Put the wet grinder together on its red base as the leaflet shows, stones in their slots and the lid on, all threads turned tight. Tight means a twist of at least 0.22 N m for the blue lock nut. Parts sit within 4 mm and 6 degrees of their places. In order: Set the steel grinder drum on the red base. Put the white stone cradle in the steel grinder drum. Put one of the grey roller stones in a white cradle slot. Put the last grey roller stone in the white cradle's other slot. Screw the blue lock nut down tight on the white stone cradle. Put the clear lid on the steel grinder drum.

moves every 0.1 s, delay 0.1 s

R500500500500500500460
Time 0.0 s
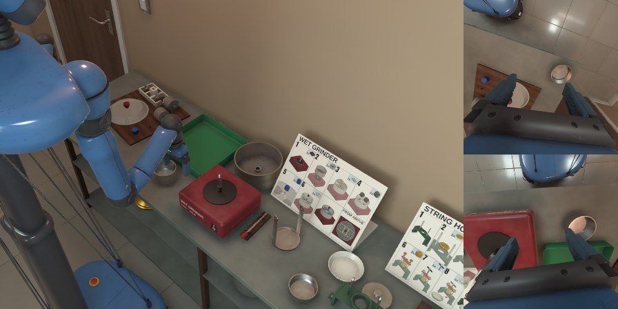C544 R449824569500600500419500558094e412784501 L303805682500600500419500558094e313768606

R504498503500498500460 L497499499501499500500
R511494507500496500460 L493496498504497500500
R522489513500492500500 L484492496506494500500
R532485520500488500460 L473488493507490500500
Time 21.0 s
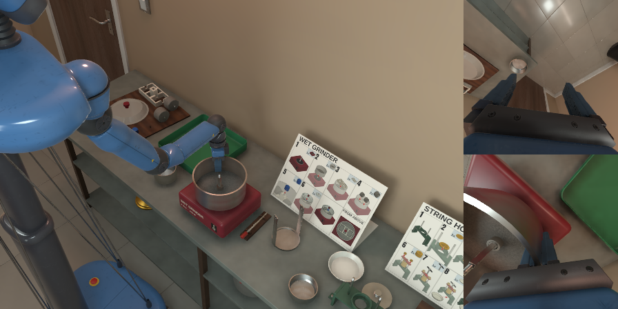C544 R490840584501600492487508599011e437771528 L265786673488596525401485509094e300772596

hold
hold
R499494500494500499500
hold
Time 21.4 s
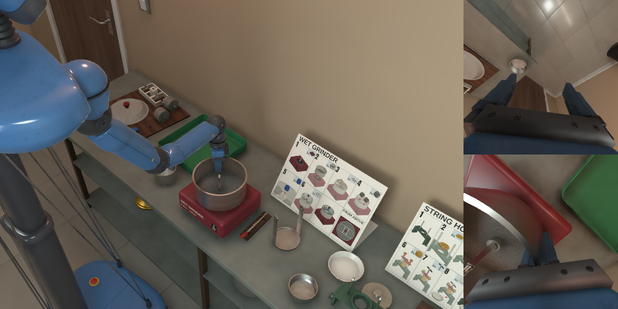C544 R490840584501600492487508599011e437771528 L265786672488596525401485509094e300772596

hold
hold
R499493500494500499500
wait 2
L498500500
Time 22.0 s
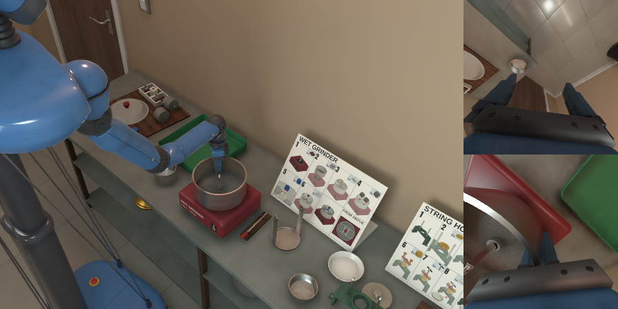C544 R490840584501600491488509599011e438771528 L265785672488596525401485509094e300772596

R499499499500500500525
hold
hold
hold
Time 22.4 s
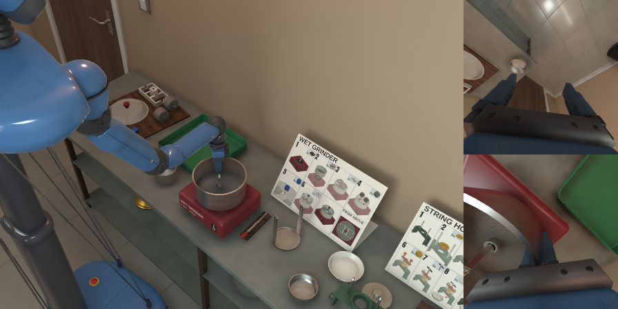C544 R489840585501600496488504599009e437772527 L265786672488596525401486509094e300772596

hold
R499500499
hold
R499494498
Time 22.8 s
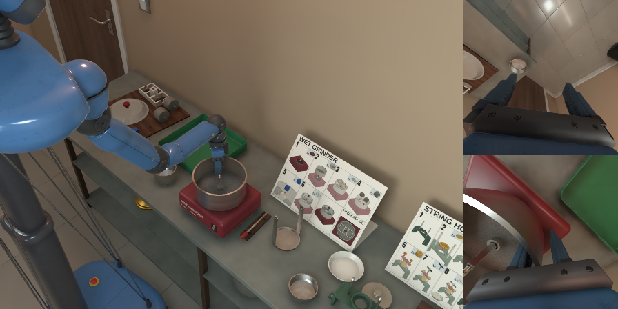C544 R489840584501600492488508599036e438771528 L265786673488596525401486509094e300772596

R499486496500499501500
R499473497501500501500
R500459499502500500500
R500452500503500500500
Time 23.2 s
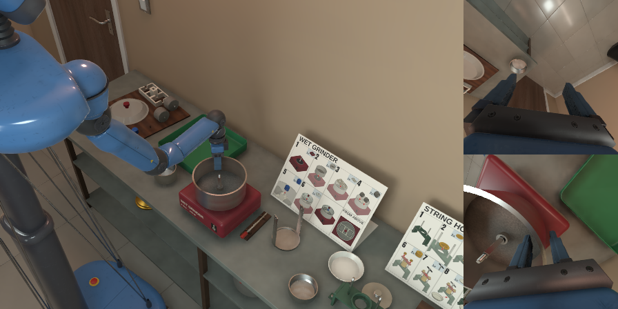C544 R489831583500600493488507599036e437772527 L265786672488596525401486509094e300772596

R500453500504500501500
R500463501504500501500
R500475501504500500500
R500487500
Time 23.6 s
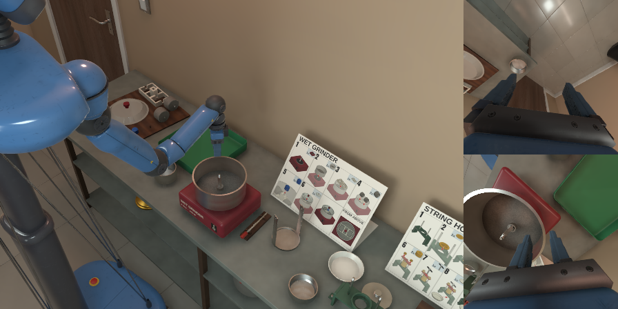C544 R489811584500600500488500599036e437772526 L265786672488596525401486509094e300772596

R500496500
R500499500
hold
hold
B500501496
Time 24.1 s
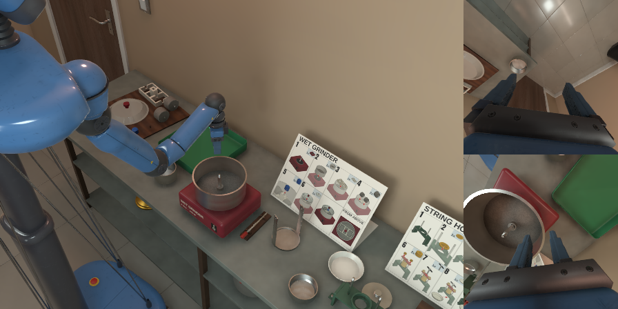C544 R489810584500600500488500599036e437772526 L265786672488596525401486509094e300772596

B499504488
B498507478
B498510468
B498514459
